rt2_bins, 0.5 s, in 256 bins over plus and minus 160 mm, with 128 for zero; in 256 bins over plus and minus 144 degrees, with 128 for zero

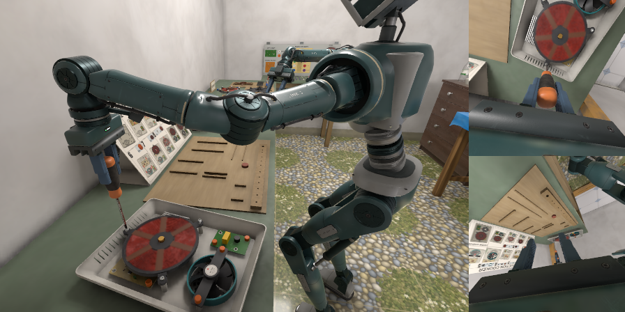R 444 -56 1022, -11 71 -70, -99 -15 -1, 46. L 330 726 998, 0 0 -100, -59 81 0, 29. Base. Camera -173 859 1275, 61 -64 -47, -73 -68 -1

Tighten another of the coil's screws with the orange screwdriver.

0 128 128 128 128 128 128 147 129 127 128 128 128 183 218 128 128 128
